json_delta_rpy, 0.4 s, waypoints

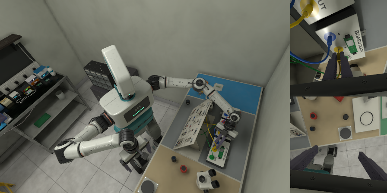R 394 -198 378, 0 0 -100, 0 -100 0, 128. L 582 274 80, -1 -56 -83, 100 3 -4, 11. Base. Camera 746 -261 1229, -58 33 -74, 65 74 -18

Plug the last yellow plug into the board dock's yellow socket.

{"right": {"position": {"x": -0.1, "y": 0.1, "z": 0.1}}, "left": {"position": {"x": -0.7, "y": 1.3, "z": -11.2}, "rotation": {"roll": 0.0, "pitch": -0.1, "yaw": 0.0}, "grip": 0.00}, "base": {"forward": -0.1, "left": 0.0, "turn_left": 0.0}}
